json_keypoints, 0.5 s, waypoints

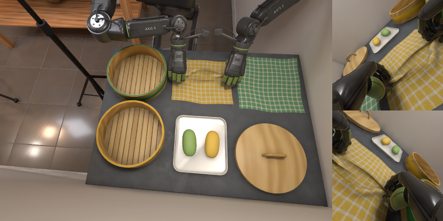R 382 138 13, 3 1 -100, 98 18 3, 19, tips 16 35 121, 21 67 124, 4 71 124, -12 69 122, -27 71 109. L 356 335 13, 2 -1 -100, -100 3 -2, 19, tips 16 -34 122, 21 -67 124, 4 -71 124, -12 -68 122, -28 -70 110. Base. Camera 803 195 742, -31 -11 -94, -22 98 -4
{"right": {"points": [379.0, 136.9, 133.0, 363.0, 134.6, 12.5, 401.5, 141.8, 13.7], "thumb": [15.9, 34.6, 121.5], "index": [21.0, 66.9, 124.3], "middle": [3.8, 70.8, 124.1], "ring": [-12.4, 69.3, 121.7], "little": [-27.3, 71.3, 109.2]}, "left": {"points": [353.7, 336.8, 132.9, 336.5, 336.0, 12.6, 375.9, 334.7, 13.4], "thumb": [15.8, -34.3, 121.6], "index": [20.9, -66.8, 123.9], "middle": [4.2, -70.6, 123.8], "ring": [-12.4, -68.4, 121.6], "little": [-27.7, -70.3, 109.6]}, "base": [0.0, 0.0, 0.000]}

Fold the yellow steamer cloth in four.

{"right": {"points": [379.3, 135.7, 128.8, 371.5, 134.8, 8.5, 394.1, 139.0, 9.2], "thumb": [16.4, 43.5, 119.6], "index": [21.1, 58.3, 123.4], "middle": [3.9, 63.9, 123.5], "ring": [-12.4, 63.5, 121.8], "little": [-27.4, 64.1, 109.3]}, "left": {"points": [353.1, 336.9, 129.4, 344.4, 335.6, 9.2, 368.0, 334.8, 9.8], "thumb": [16.4, -43.7, 119.9], "index": [20.9, -59.3, 123.5], "middle": [4.2, -64.3, 123.5], "ring": [-12.3, -63.8, 121.6], "little": [-27.8, -65.8, 109.6]}, "base": [-0.1, -0.2, 0.000]}
